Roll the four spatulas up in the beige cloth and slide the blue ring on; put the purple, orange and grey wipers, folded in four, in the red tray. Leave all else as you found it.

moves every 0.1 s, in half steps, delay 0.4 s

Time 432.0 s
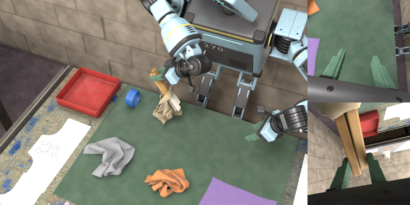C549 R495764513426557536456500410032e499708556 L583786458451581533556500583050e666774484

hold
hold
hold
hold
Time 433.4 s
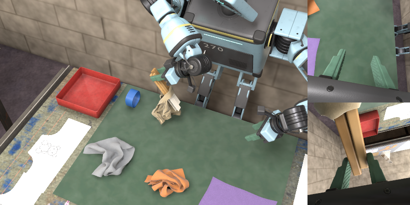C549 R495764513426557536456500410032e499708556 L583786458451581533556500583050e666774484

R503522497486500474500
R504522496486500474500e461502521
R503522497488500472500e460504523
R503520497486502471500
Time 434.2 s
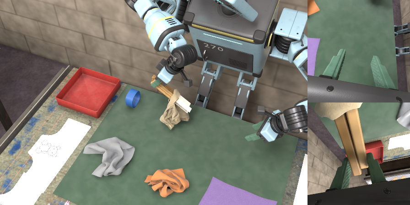C549 R496773512453585523457501410032e484709563 L583786458451581533556500583050e666774484

R501530499489500479500 L474504525498498496500
R500536497492500485500 L451506547494494492500
R498542496494500486500 L441508557493494490500
R498542496494500486500 L441508557495494490500
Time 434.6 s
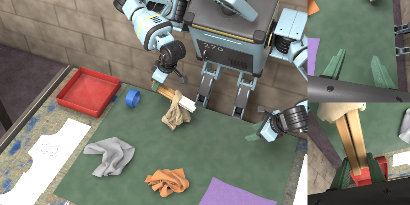C549 R497777511470594515456500410032e472715567 L583786458451581533556500583050e666774484

R498542496494500486500 L441508557497494492500
R498542496492500485500e476524511 L443506559494494492500
R497542497491500486500 L443506559494494492500
R497542497493500488500 L441508557495494490500e446486488
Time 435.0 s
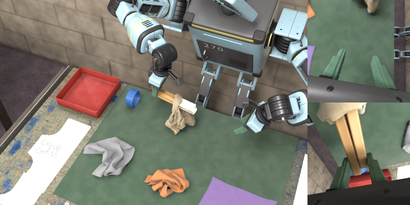C549 R497787510484598508457501410032e465721570 L572787469455585528553500585050e662774482

R500544497494500486500 L441508557495496490500
R498542496494500486500 L442506556494496492500
R497540497494500486500 L442508556494494492500
R499536499493500488500 L447506554496494493500
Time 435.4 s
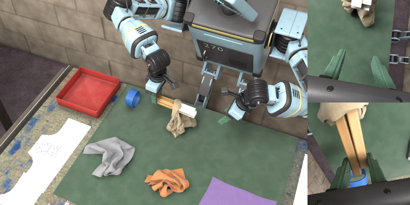C549 R497796509495600503457500410032e460726572 L559789482460589523548500588050e652774480

R499522499 L469502534498496496500
R501508499498500496500 L490502510
L501500499500500500500
hold
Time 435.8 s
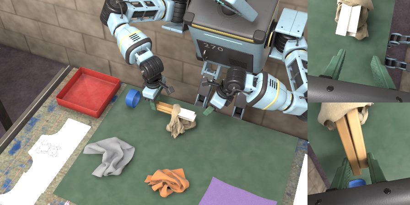C549 R496806509505600498457501410032e455734574 L546791494465592517544500590050e638771478

hold
hold
L500500500
hold
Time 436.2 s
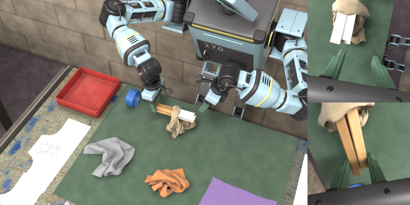C549 R496808508508600497457501410032e453736575 L543791497466593516543500590050e632771478

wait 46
L491504513500488503500
L481508526502476504500
L478510529502472504500
L478510529500472503500
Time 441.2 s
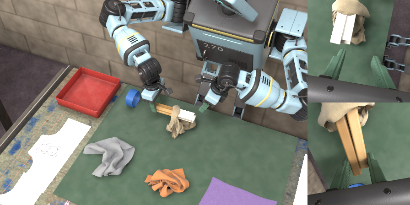C549 R496808508508600497457501410032e453736575 L543791497466593516543500590050e632771478

L478510529500472503500
L478508529500472506500
L480508528500472506500
L481510526502472504500
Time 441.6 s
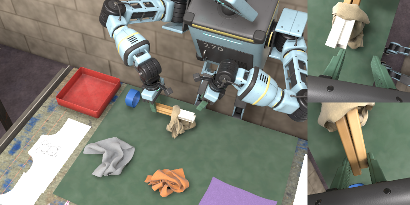C549 R496808508508600497457501410032e453736575 L540792501462592512530500595050e631772478

L478514521502474504500
L476520514499478504500e477502504
L475522509499478504500
L475522509499478504500
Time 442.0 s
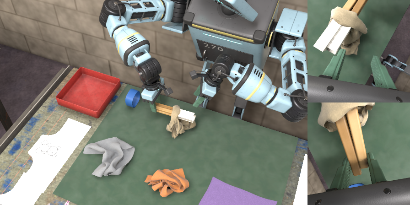C549 R496808508508600497457501410032e453736575 L535794508457590503508500600050e626772478

L476522508499478504500
L478520509499478504500
L478520509499478504500
L479520508499480504500
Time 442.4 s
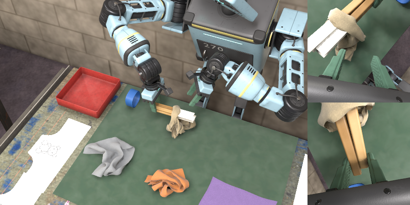C549 R496808508508600497457501410032e453736575 L530798511454589495489500599050e620773479

L487512505499488504500
L496504502
L500500500500500500500
hold
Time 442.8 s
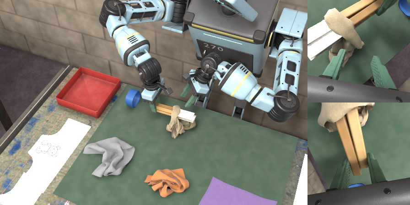C549 R496808508508600497457501410032e453736575 L525803513453587486472500596050e614776481

hold
hold
hold
hold
hold
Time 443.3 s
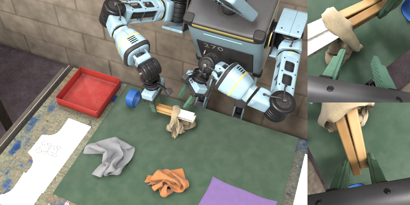C549 R496808508508600497457501410032e453736575 L523805514453587484467500594050e612777482

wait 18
L491514497
L483530495500500500497
L481536494
L483536492
L481534494
L481530494
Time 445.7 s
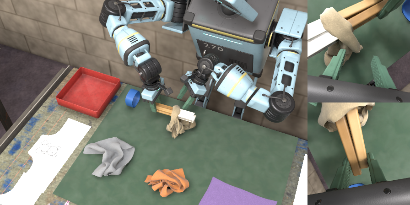C549 R496808508508600497457501410032e453736575 L522807513453587484467500595050e612778482

L490520496
hold
L500500500
L500500500500500500487
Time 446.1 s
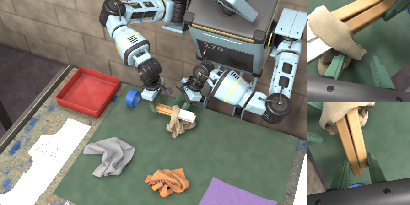C549 R496808508508600497457501410032e453736575 L517815512453587484467500594047e610782484

hold
hold
hold
L500500500500500500489
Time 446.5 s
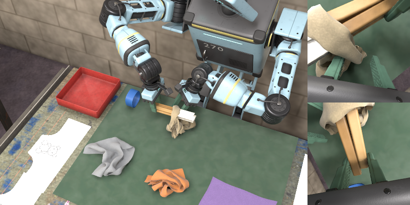C549 R496808508508600497457501410032e453736575 L516816511453587484467500595046e610784484

hold
hold
hold
hold
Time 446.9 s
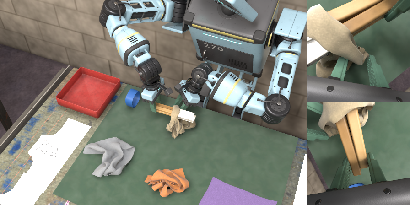C549 R496808508508600497457501410032e453736575 L517816511453587484467500595027e610784484

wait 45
L500500500500500500490
L500500500500500500490
L500500500500500500494
hold
L500500500500500500495
L500500500500500500495
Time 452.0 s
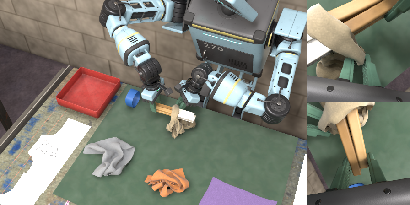C549 R496808508508600497457501410032e453736575 L516816511453587484467500595013e610784484

hold
hold
hold
hold
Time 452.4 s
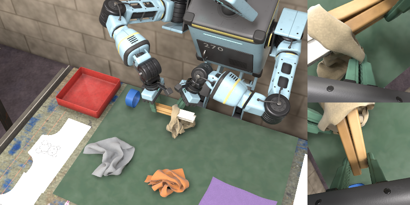C549 R496808508508600497457501410032e453736575 L516816511453587484467500595003e610784484

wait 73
L511488502
L523476508
L527472509e514480491
L526474510
L524474509
L524474506
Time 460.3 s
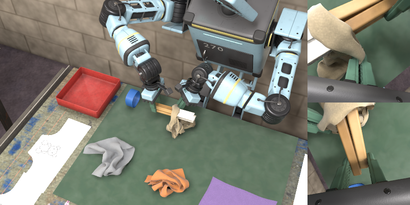C549 R496808508508600497457501410032e453736575 L517816511453587484467500595003e610783484

L524482503
L524490498
L521492495
L522492494
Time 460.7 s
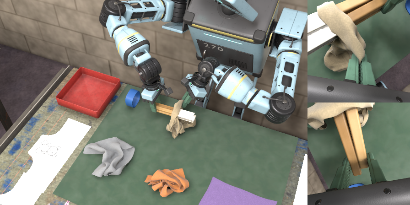C549 R496808508508600497457501410032e453736575 L523809514453587484467500595003e613780482

L522494494
L521494495
hold
L503498500
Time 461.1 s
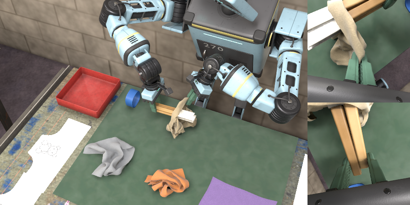C549 R496808508508600497457501410032e453736575 L528806514453587484468500595003e617778481

hold
hold
hold
hold
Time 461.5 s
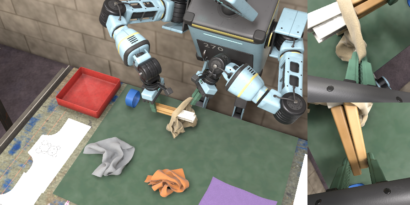C549 R496808508508600497457501410032e453736575 L533805512453587484467500595003e621778480

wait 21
L508500494
L515500487
L518500484
L519500485
L519500485
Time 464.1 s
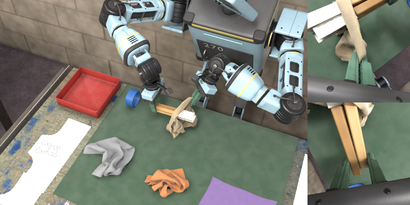C549 R496808508508600497457501410032e453736575 L533805512453587484467500595003e621778480

L516500485
hold
hold
L501500501
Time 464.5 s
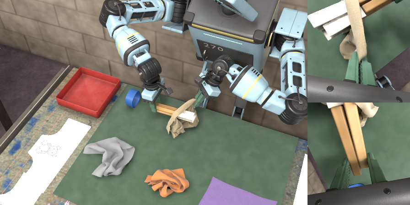C549 R496808508508600497457501410032e453736575 L536805509453587484467500595003e626778479

hold
hold
L505500494
L511500488
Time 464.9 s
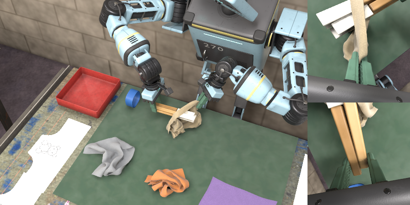C549 R496808508508600497457501410032e453736575 L538805507452586484468500595003e629778479

L514500485
L515500487
L516500485
L514498485
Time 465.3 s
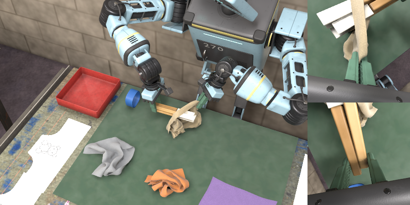C549 R496808509508600497457501410032e453736575 L539805507453587484468500595003e630778479

L510500490
hold
hold
hold
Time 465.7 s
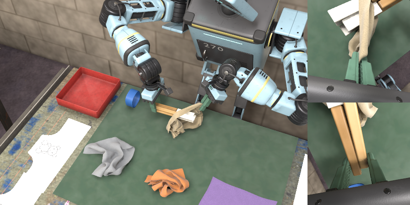C549 R496808508508600497457501410032e453736575 L542805504453587484467500595003e634778479

L505500494
L512500490
L517500488
L517500488
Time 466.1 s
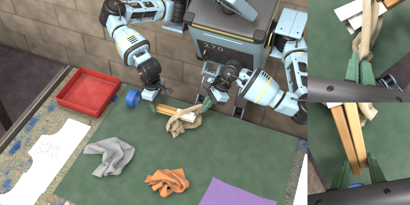C549 R496808508508600497457501410032e453736575 L543805502453587484468500595003e636779479

L515500490
L515500490e518492501
hold
hold
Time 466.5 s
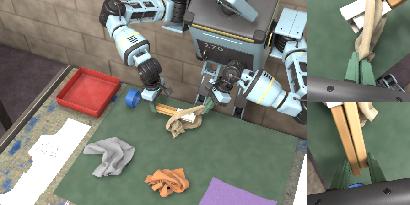C549 R496808508508600497457501410032e453736575 L545805501453587484467500595003e639779479

hold
hold
hold
hold
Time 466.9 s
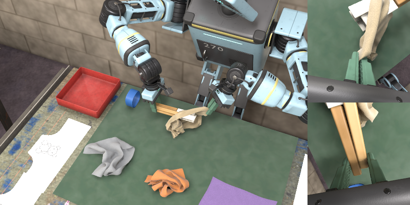C549 R497808508508600497457501410032e453736575 L548805499453586484467500595003e643778479

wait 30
L510498493
L518498487
L521498484
L519498485
L511498491
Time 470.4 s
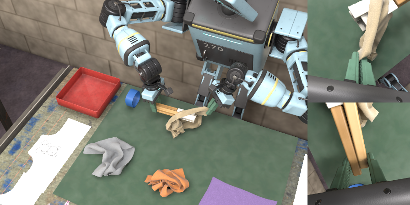C549 R497808508508600497457501410032e453736575 L548805499453586484468500595003e643778479

hold
hold
L503500497
L510500493
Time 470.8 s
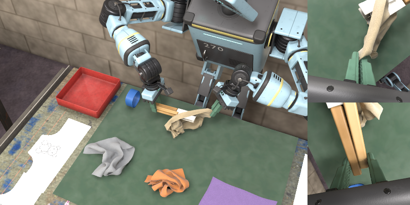C549 R497808508508600497457501410032e453736575 L551804496452586484468500595003e648777479

L516498485
L519498482
L518498484
L510498490
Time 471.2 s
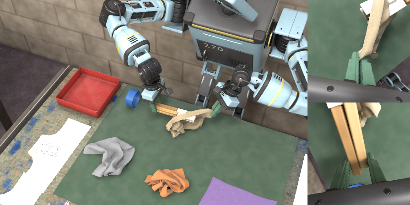C549 R497808508508600497457501410032e453736575 L552804495452586484468500595003e649777480

L505500494
hold
hold
L511500491
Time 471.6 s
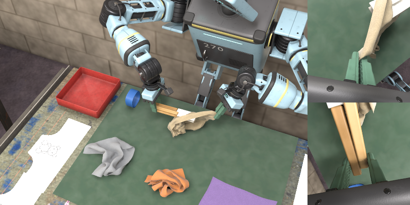C549 R497808508508600497457501410032e453736575 L555804492452586484468500595003e653777480

L516498482
L519498480501498499500
L516498482
L508498491
